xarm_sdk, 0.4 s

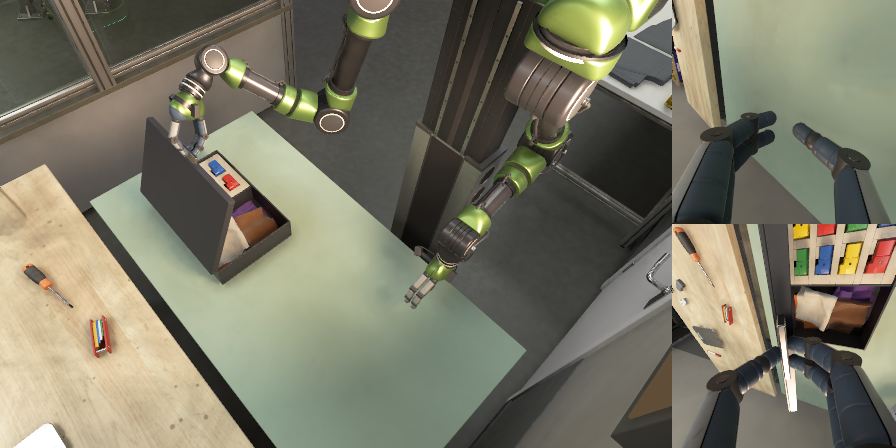R 523 -419 1205, 39 26 -89, -92 0 -40, 3, tips 0 -9 144, 12 11 145, -12 11 146. L 285 225 977, 67 0 -74, -74 0 -67, 18, tips 0 18 146, 12 -17 147, -12 -17 146. Base. Camera 801 423 2084, -39 -39 -83, -74 68 3
right.set_servo_cartesian([522.9, -418.8, 1205.2, -155.7, 13.7, -83.9])
right.set_gripper_position(18)
right.move_thumb(0.0, -9.2, 144.3)
right.move_index(11.5, 10.7, 145.4)
right.move_middle(-11.5, 10.5, 146.5)
left.set_servo_cartesian([285.5, 224.7, 976.8, -137.8, 0.0, -90.2])
left.set_gripper_position(121)
left.move_thumb(0.0, 18.3, 145.6)
left.move_index(11.5, -16.7, 146.6)
left.move_middle(-11.5, -17.0, 146.4)
base.move(0.0, 0.0, 0.0)

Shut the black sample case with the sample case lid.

right.set_servo_cartesian([477.3, -418.3, 1182.6, -148.6, 12.9, -82.3])
right.set_gripper_position(0)
right.move_thumb(0.0, 4.4, 138.1)
right.move_index(11.5, 1.7, 141.4)
right.move_middle(-11.5, -4.5, 139.5)
left.set_servo_cartesian([285.3, 224.8, 976.9, -137.7, -0.1, -90.2])
left.set_gripper_position(124)
left.move_thumb(0.0, 18.9, 145.7)
left.move_index(11.5, -16.5, 146.1)
left.move_middle(-11.5, -17.1, 146.4)
